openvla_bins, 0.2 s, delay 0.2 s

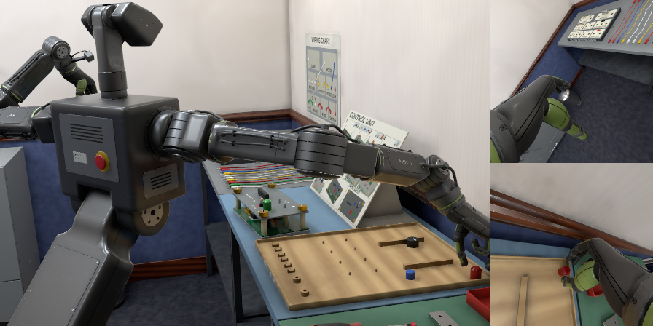R 502 213 1218, 4 97 23, 94 5 -34, 34, tips 15 22 125, 24 72 126, 6 71 125, -10 40 66, -21 39 60. L -522 -187 1861, 5 97 24, -31 25 -92, 96, tips 15 12 123, 21 -106 124, 4 -106 125, -13 -107 122, -28 -104 102. Base. Camera 579, -5 -97 -25

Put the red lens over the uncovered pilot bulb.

128 130 128 128 128 128 90 128 128 128 128 128 128 128 128 128 128 128 128 128 128 128 128 128 128 128 128 128 255 128 128 128 128 128 128 128 128 128 128 128 128 128 128 128 128 128 128
